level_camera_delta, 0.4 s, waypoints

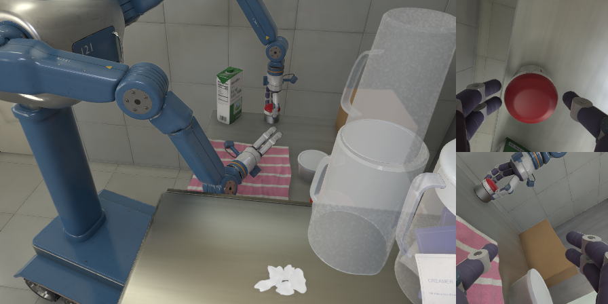R 126 609 837, 61 -4 79, 35 -88 -31, 82, tips 0 -50 145, 12 49 147, -12 49 146. L 174 665 1132, 2 100 0, 6 0 -100, 74, tips 0 46 145, 12 -45 147, -12 -45 147. Camera 717, 0 61 79, 100 -1 0

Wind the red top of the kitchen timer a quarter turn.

R500500500500500500499t500500500i500501500m500500500 L500495500500500500506t500504500i500497500m500497500
